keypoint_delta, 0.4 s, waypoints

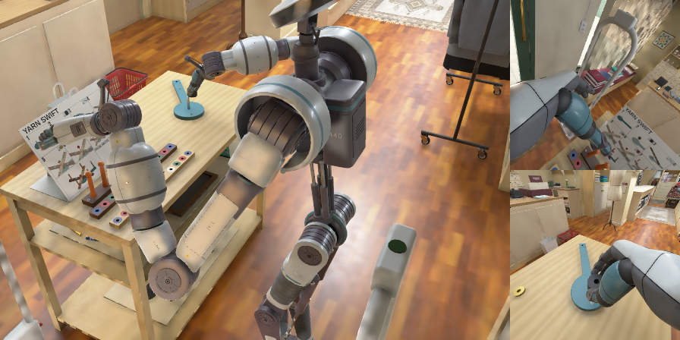R -261 1041 1939, -48 87 7, 14 0 99, 34, tips 22 32 153, 30 86 154, 6 88 154. L -534 800 1227, -40 57 72, 84 -10 54, 119, tips 21 14 152, 30 -130 154, 6 -130 154. Base. Camera 1182, 1 61 80, 100 -1 0

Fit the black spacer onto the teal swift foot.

R475505556509501492490501463t503531490i499480494m501488496 L501500500t500500500i500500500m500500500 B500500500
